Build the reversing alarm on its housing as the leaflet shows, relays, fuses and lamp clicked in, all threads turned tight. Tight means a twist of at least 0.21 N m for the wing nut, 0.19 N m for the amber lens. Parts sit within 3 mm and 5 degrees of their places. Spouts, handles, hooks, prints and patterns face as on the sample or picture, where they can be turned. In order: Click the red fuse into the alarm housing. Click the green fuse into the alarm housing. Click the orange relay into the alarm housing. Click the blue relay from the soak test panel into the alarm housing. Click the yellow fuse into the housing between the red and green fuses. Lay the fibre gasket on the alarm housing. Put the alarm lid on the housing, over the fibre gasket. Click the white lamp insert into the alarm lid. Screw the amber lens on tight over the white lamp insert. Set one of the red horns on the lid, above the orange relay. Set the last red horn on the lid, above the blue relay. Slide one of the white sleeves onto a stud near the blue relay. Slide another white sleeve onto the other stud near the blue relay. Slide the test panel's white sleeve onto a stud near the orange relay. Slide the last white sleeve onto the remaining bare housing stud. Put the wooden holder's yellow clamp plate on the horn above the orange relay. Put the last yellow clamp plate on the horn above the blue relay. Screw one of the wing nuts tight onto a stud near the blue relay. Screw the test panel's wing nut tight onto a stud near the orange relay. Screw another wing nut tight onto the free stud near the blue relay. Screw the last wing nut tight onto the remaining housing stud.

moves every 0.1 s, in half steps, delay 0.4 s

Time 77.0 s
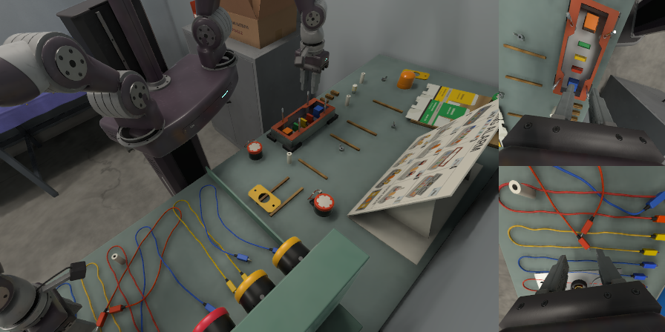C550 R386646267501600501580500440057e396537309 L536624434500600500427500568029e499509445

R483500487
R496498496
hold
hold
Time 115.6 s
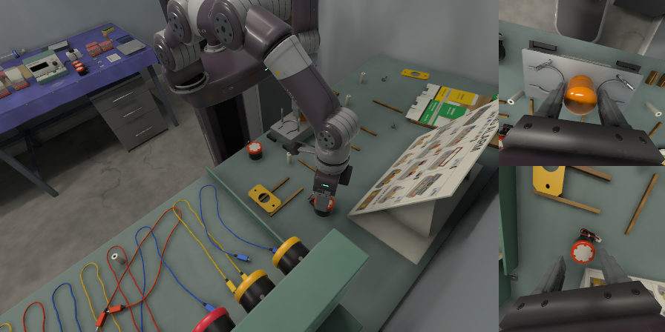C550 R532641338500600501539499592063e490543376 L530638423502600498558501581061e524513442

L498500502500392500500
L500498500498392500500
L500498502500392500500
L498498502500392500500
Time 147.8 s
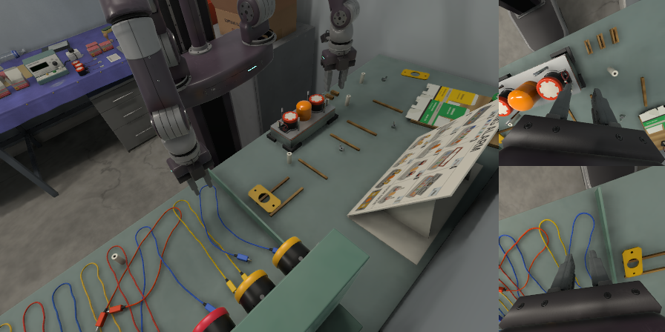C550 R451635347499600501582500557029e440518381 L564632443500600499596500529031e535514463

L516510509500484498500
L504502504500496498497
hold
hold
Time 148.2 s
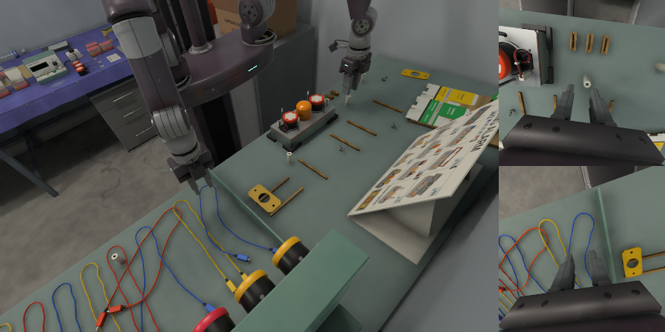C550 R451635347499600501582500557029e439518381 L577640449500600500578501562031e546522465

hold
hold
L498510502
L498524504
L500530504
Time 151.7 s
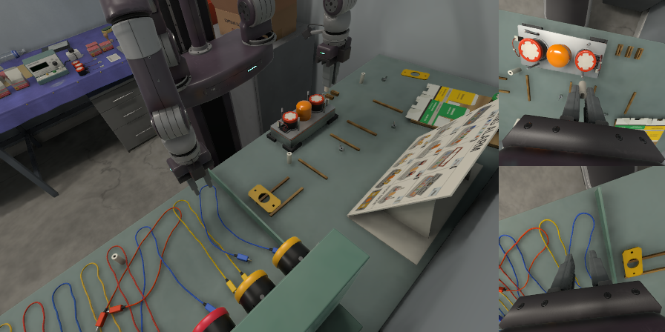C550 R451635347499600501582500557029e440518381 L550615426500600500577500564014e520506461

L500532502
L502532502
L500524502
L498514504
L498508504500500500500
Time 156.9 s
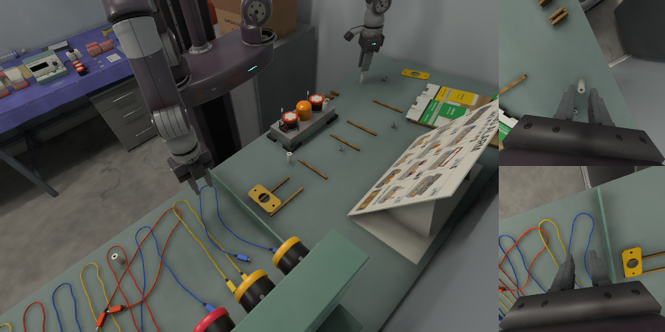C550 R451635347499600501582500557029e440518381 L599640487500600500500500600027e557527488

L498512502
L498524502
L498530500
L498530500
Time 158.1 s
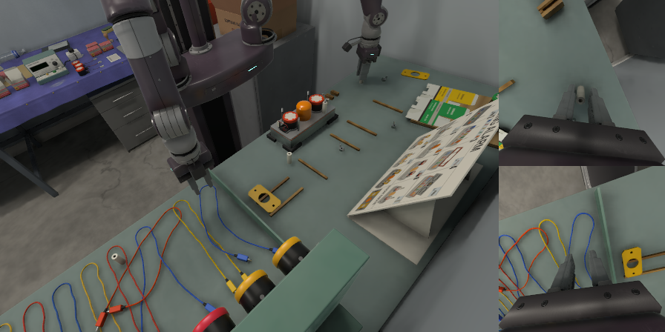C550 R451635347499600501582500557029e440518381 L599650487501600500500500600027e561534488

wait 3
L498482500
L494464498500502500500
L475452485500510500500
L453450470500518500500
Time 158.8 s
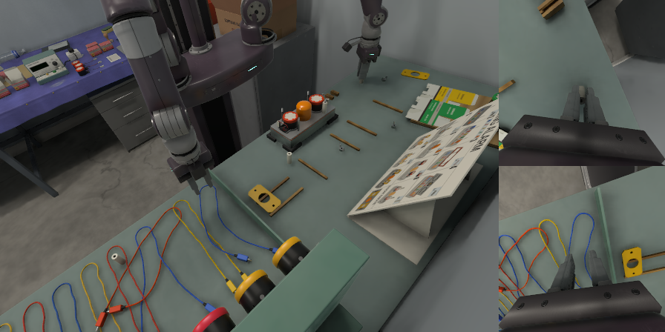C550 R451635347499600501582500557029e440518381 L599650487501600500500500600014e561534488

L430452455500526502500
L417458446500532502500
L411460440500534502500
L409462440498534502500
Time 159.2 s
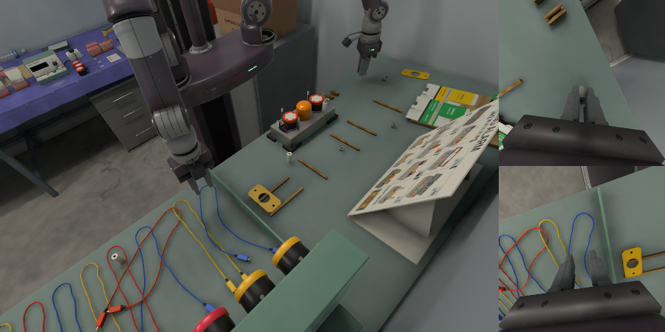C550 R451635347499600501582500557029e440518381 L596642485501600500506500600014e555526486

L409462442498534502500
L411462442498534502500
L411462442498534502500
L411462442500534502500
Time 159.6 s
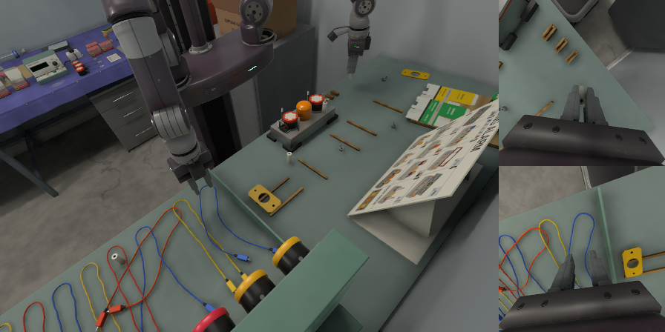C550 R451635347499600501582500557029e440518381 L578633472501600501529499596014e541514479

L411460442500536502500
L413462444498534504500
L421466448498530504500
L432470455498528502500
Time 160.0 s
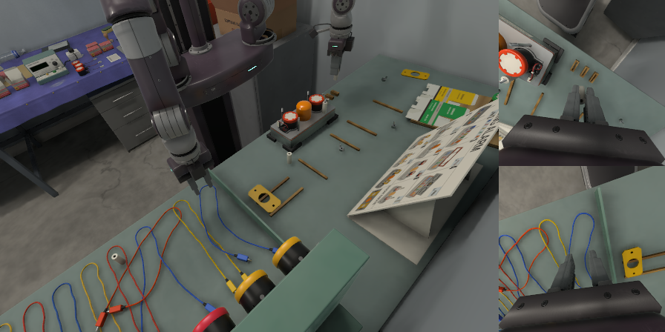C550 R451635347499600501582500557029e440518381 L559625459502600500552499585014e525506474

L450478468498520502500
L467486480498512502500
L484492491
L494498498500502502500
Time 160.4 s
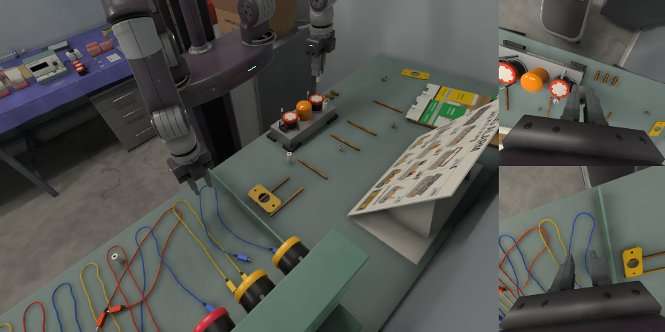C550 R451635347499600501582500557029e440518381 L542617447502600501571498570014e512501473

hold
hold
L500510502
L500524502
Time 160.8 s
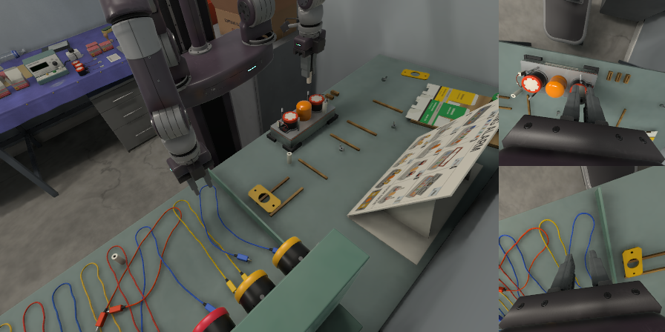C550 R451635347499600501582500557029e440518381 L535615443501600500577499564014e510500473

L500532502
L500532502
L500522502
L498514502
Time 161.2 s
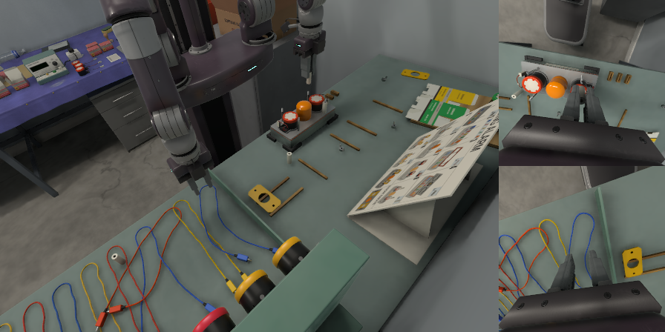C550 R451635347499600501582500557029e440518381 L535617443500600500577500564014e511502471

L498510502
L498508502
L500504502
L500500502
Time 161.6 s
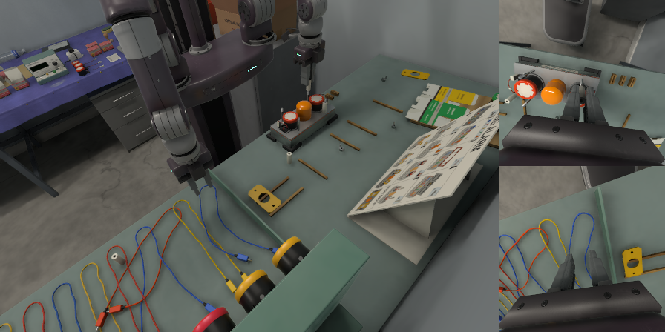C550 R451635347499600501582500557029e440518381 L536623443500600500577500564014e515504467

hold
hold
L498512502
L498528502
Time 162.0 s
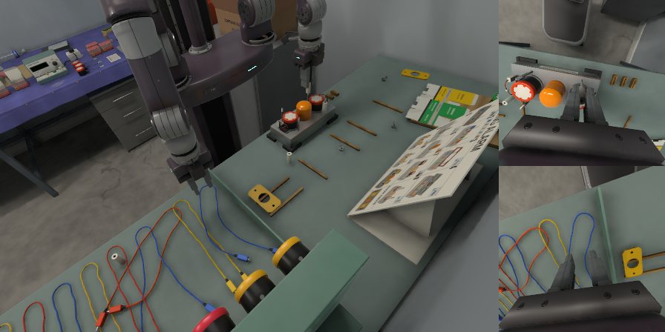C550 R451635347499600501582500557029e440518381 L536625443500600500577500564014e515505466

L500536502
L500536502
L500532502
L498530502
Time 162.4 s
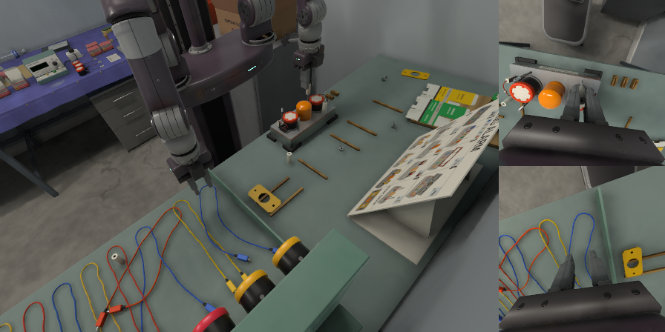C550 R451635347499600501582500557029e440518381 L535628443500600500577500564014e517507464

L498522502
L500514502
hold
hold
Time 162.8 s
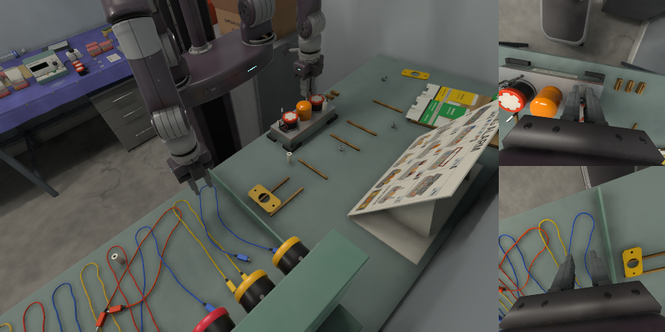C550 R451635347499600501582500557029e440518381 L536636443500600500577500564013e522512459

L498500502500500500510
hold
hold
hold
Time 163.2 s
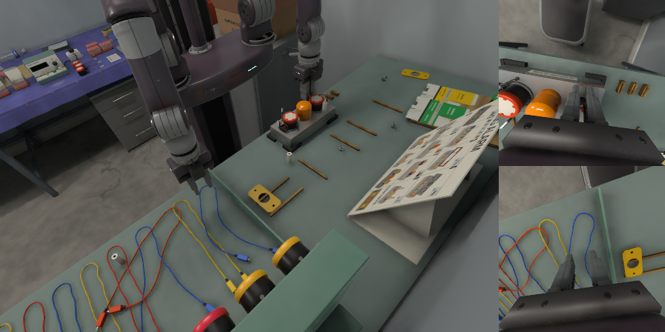C550 R451635347499600501582500557029e440518381 L536637443500600500577500564013e523513458

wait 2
R484500493500510500500 L500482502
R465502482500524500500 L500464502
R444504467500542500500 L502448504
R426506453500556500500 L510444508500496500500
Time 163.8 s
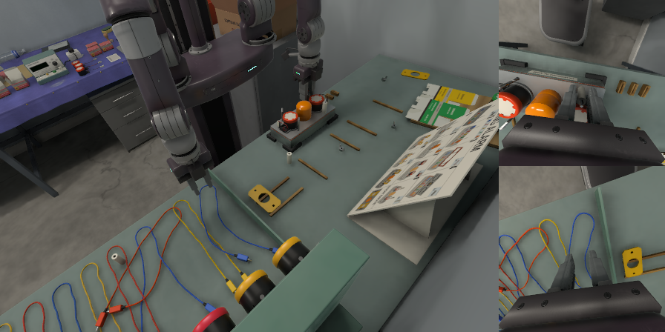C550 R451635347499600501582500557029e440518381 L535638443500600500577500564023e523513458

R411508446498566500500 L537466516500484500500
R403510442498570502500 L565496529500474500503
R403508440500572502500 L586518538500466500500
R403508440500574502500 L594528542500464500500
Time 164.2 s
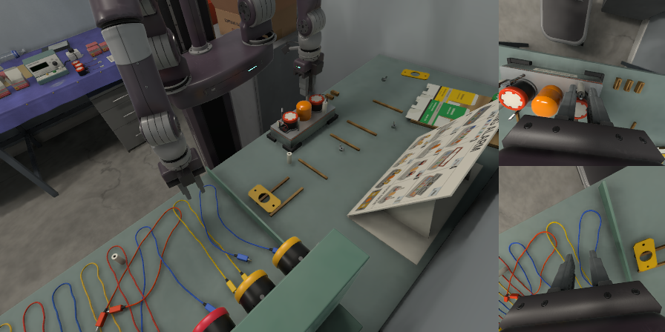C550 R442636341500600502593500536029e433520376 L536629443500600500577500564023e518507465

R403508440498574502500 L588528540502466498500
R401508443498572502500 L576524535502470498500
R407508446498568502500 L555518527500478498500
R420508454498558502500 L535512518500486498500
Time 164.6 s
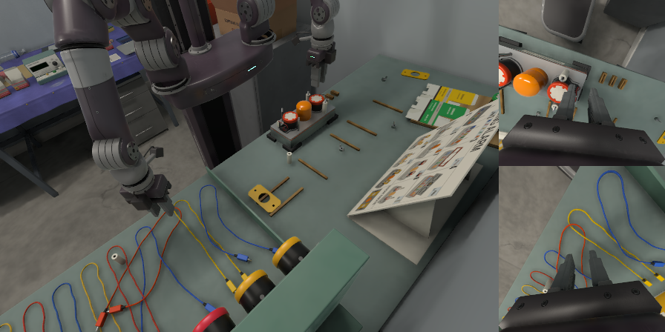C550 R422638328501600502599500483029e421526369 L551629449500600499562501579026e529510468

R442504467498542502500 L519506511502492498500
R463502478498528502500
R481500489498514502500
hold
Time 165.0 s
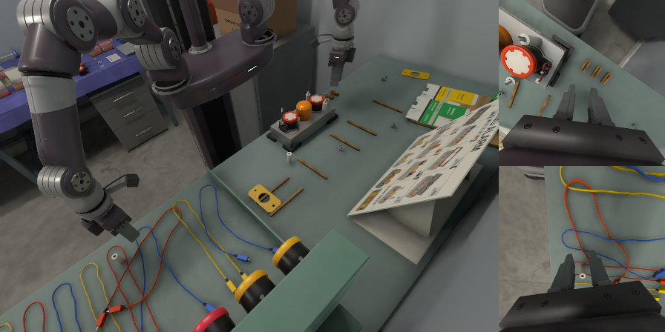C550 R402640315501600502577500436029e410535363 L565634456500600499545501589026e538515470

hold
R500496504500500500500
R500498502
R500498502
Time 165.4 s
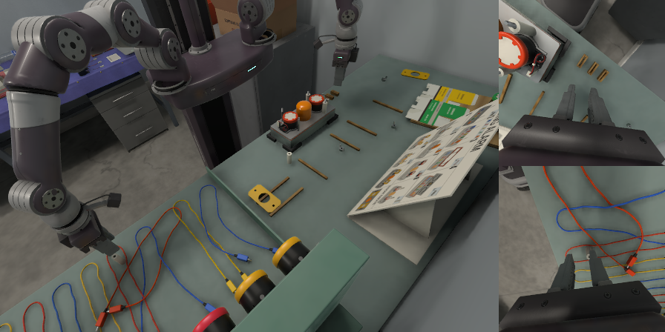C550 R395641311500600501564501423029e407538361 L567634456500600500543500590026e538515470

R502500500
R506504490
R509512482
R507526486
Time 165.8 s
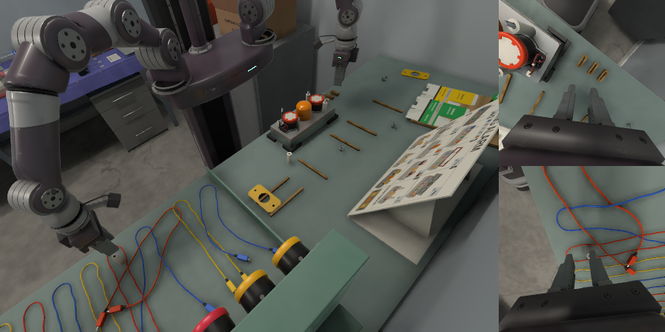C550 R395641311500600501564501423029e407538361 L567634457500600500543500590026e538515470

R504534494498500500500
R502532500
R500526502
R500514502
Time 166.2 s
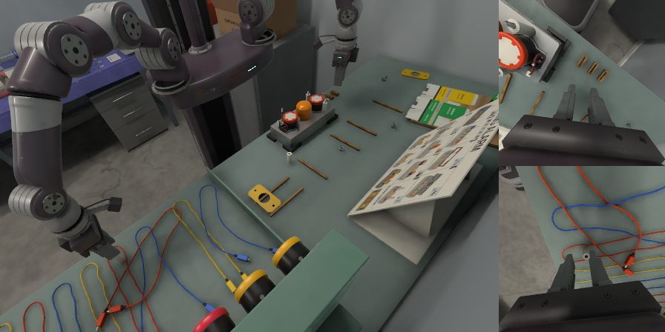C550 R396644308500600502564501423029e408543359 L567634457500600500543500590026e538515470

hold
R500498502
R500498502500500500471
hold
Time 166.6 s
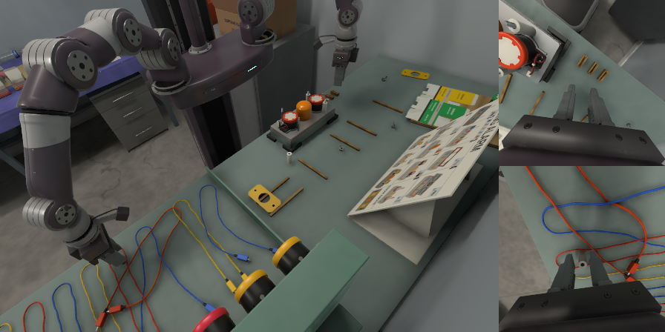C550 R396651307500600501564501423029e407547357 L567634457500600500543500590026e538515470

R500496502
hold
hold
hold
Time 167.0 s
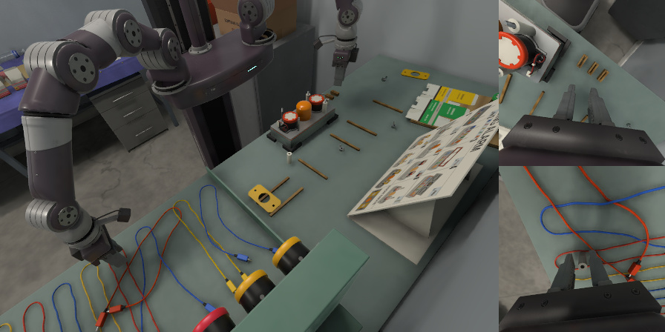C550 R396651307500600501564501423014e407547357 L567634457500600500543500590026e538515470

R500480504
R504462508500498500500
R525456527500490500500
R548458550500482500500
R567466569500474500500
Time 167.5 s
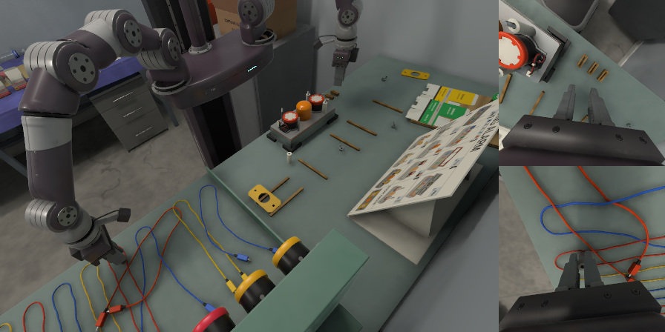C550 R396651307500600501564501423014e408546358 L567634457500600500543500590026e538515470

R578474580502468500500
R582478584502468500500
R582480584502468498500
R582480584502468498500
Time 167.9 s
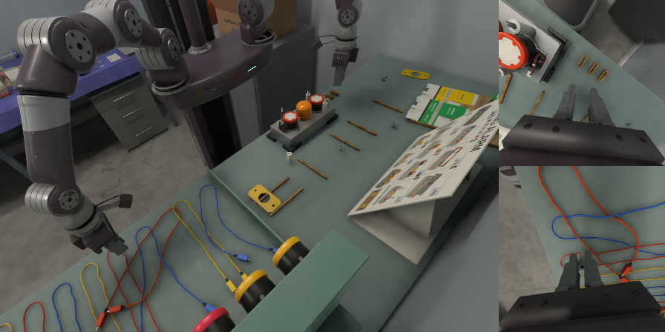C550 R403642314500600500571500430014e413533364 L567634457500600500543500590026e538515470

R582478584502468498500
R582478584502466498500
R584480584502466500500
R584480584502468500500
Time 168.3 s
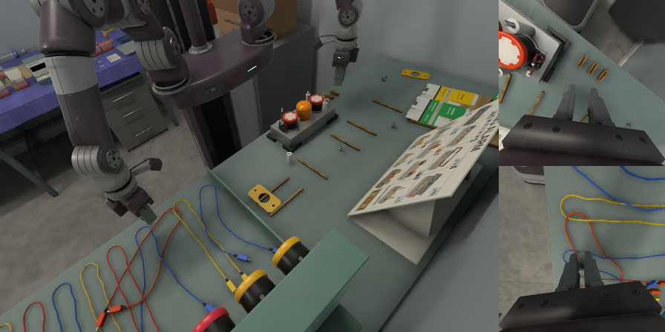C550 R421637332499600500586500449014e423522374 L567634457500600500543500590026e538515470

R582480584502468498500
R580480584502468498500
R582480584504468498500
R584480584504468498500
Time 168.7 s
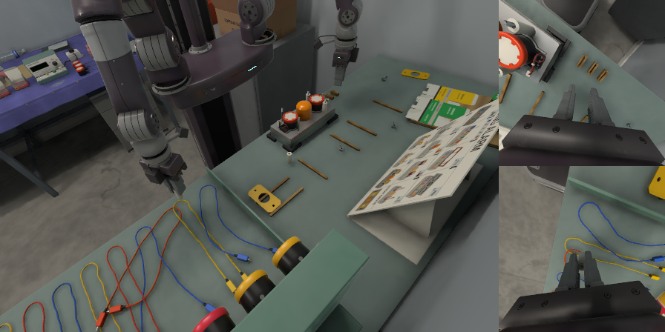C550 R439633350499600500596501472014e434514386 L567634457500600500543500590026e538515470

R582480584502468498500
R582478584502468498500
R582478584502468498500
R580480584504466498500
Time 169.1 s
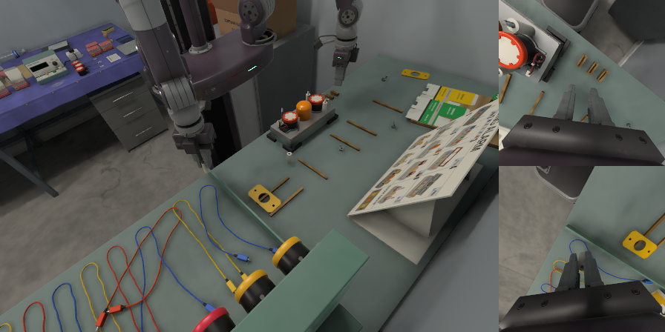C550 R457629369498600500600502496014e442509398 L567634457500600500543500590026e538515470

R580480584504466498500 L498498500
R582480584504468498500
R582478584504468498500
R582478584502468498500
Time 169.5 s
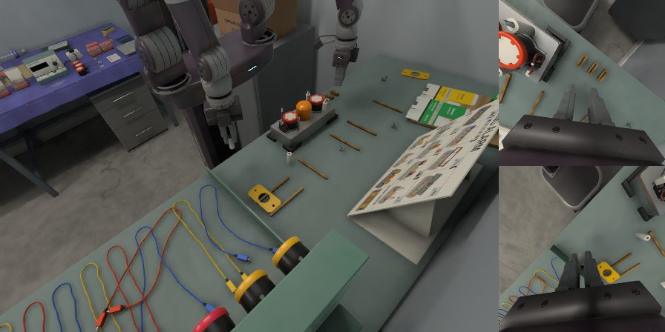C550 R474624387498600499598502520014e449506410 L567634457500600500543500590026e538515470

R580480582502468498500
R574482577504470498500
R565482567504474498500
R548486550502480498500
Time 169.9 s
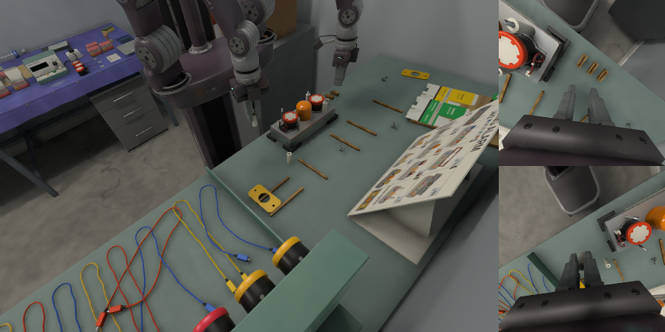C550 R492620405498600500590502543014e455506419 L567634457500600500543500590026e538515470

R530492533502488500500
R513496517502494500500
hold
R498498500
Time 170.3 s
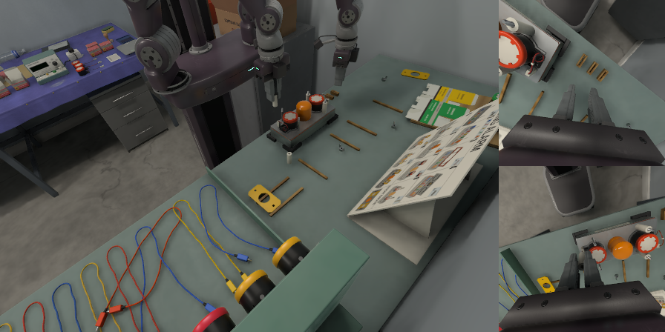C550 R507616420499600500579501561014e461507425 L567634457500600500543500590026e538515470

hold
hold
hold
R496500498
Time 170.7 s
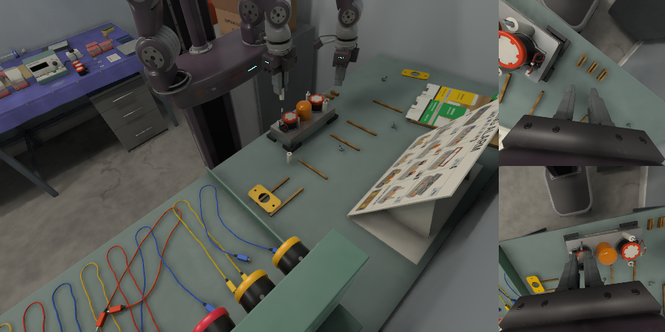C550 R510616423499600501577501564014e463508425 L567634457500600500543500590026e538515470

R494500498
hold
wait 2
R496510500498500498500
R496524500
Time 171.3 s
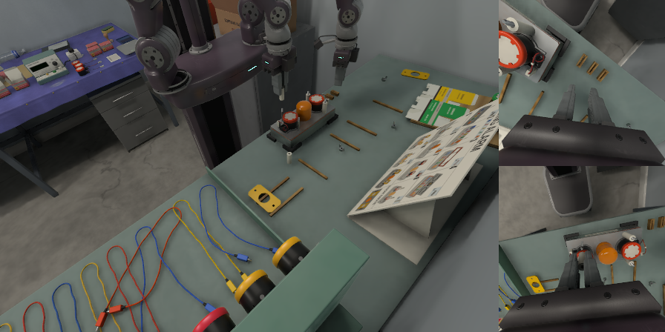C550 R510616423499600501577501564014e463508425 L567634457500600500543500590026e538515470

R498532500
R498532498500500498500
R498524498
R498514500
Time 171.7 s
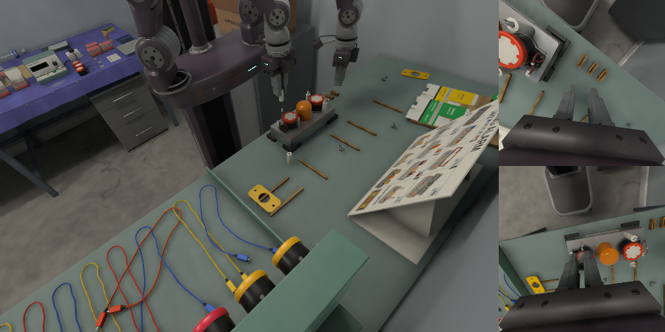C550 R509618423499600500577501564014e464509425 L567634457500600500543500590026e538515470

R498508500
R496506500
R496504500
hold
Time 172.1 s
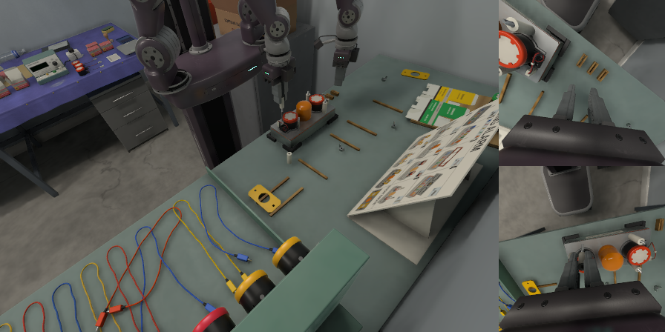C550 R510624423500600500577500564014e467512425 L567634457500600500543500590026e538515470

hold
hold
R496512500
R496528500
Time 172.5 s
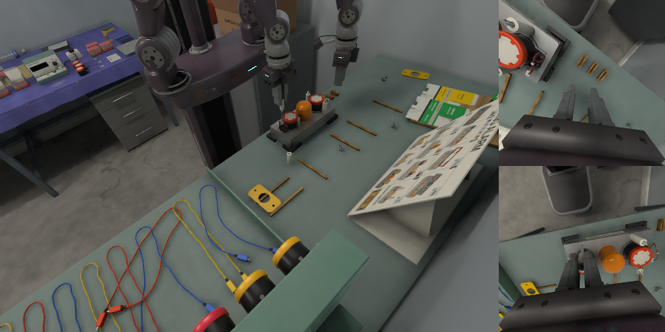C550 R510625423500600500577500564014e468512425 L567634457500600500543500590026e538515470

R498534500
R498536500
R496534500
R498528500
R498520500
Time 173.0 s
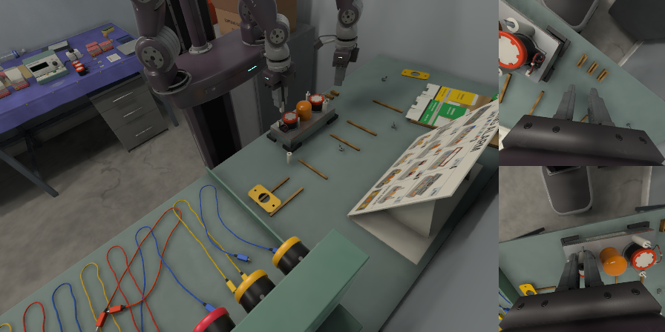C550 R509630423500600500577500564014e471515425 L567634457500600500543500590026e538515470

R496514500
hold
hold
hold
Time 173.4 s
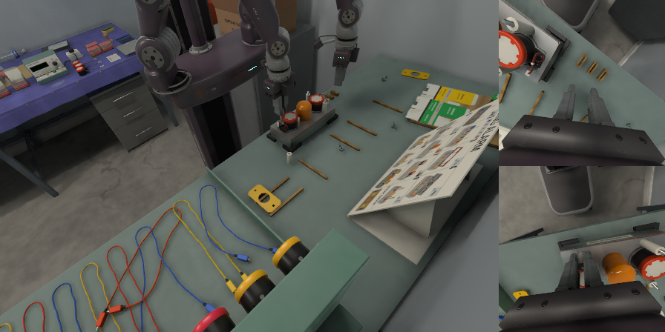C550 R510637423500600500577500564014e475519425 L567634457500600500543500590026e538515470

R496498502500500500510
R496498502500500500509
R498498500
hold
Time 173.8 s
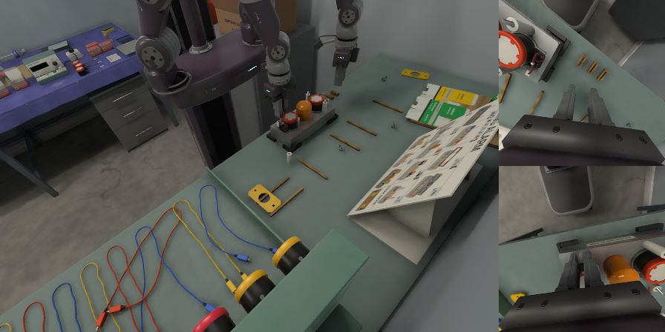C550 R510638423500600500577500564014e475520425 L567634457500600500543500590026e538515470

hold
hold
R496484500
R496466500
R496450498
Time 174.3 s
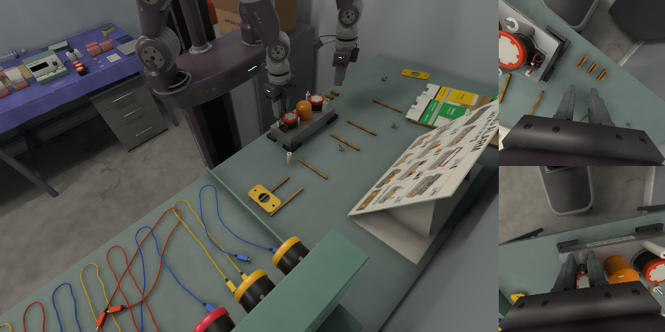C550 R510638423500600500577500564023e475520425 L567634457500600500543500590026e538515470

R498444490500502500500
R500462464500508500500
R503488434500516500503
R506510412500522500500
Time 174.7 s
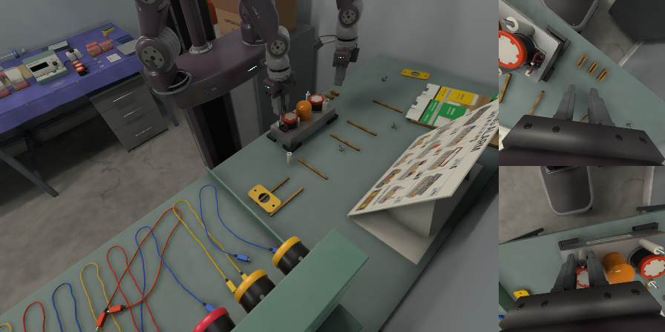C550 R509632423500600500577500564023e471516425 L567634457500600500543500590026e538515470

R505524402500524500500
R503534402498524500500
R504540404498524500500
R502542416498520500500
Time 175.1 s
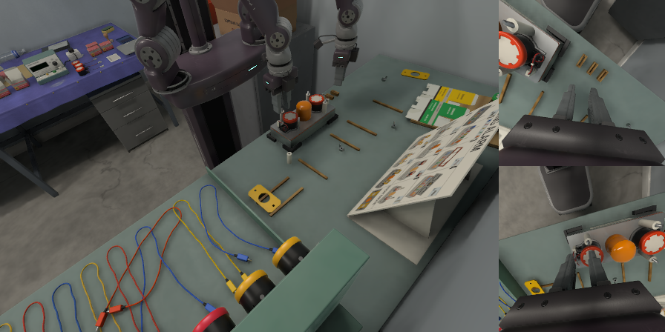C550 R511628410500600501583500555026e470515418 L567634457500600500543500590026e538515470

R503540432498516500503
R502530450498512500500
R501518468498508498500
R499508486498504498500
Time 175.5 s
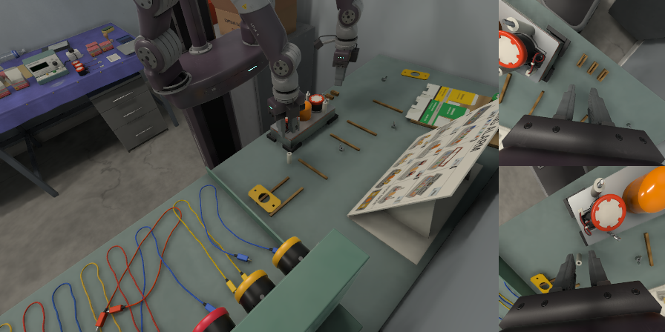C550 R512636390499600501592500540026e475522405 L567634457500600500543500590026e538515470

R498502496
hold
hold
hold
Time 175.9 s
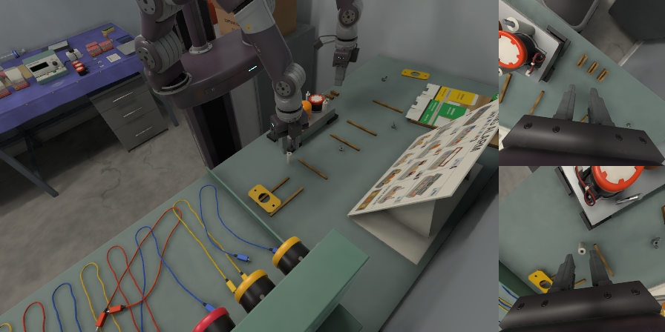C550 R513641382499600501594500534029e477527400 L567634457500600500543500590026e538515470

hold
R498510500
R500524500
R500530500
R498532502
R496528502
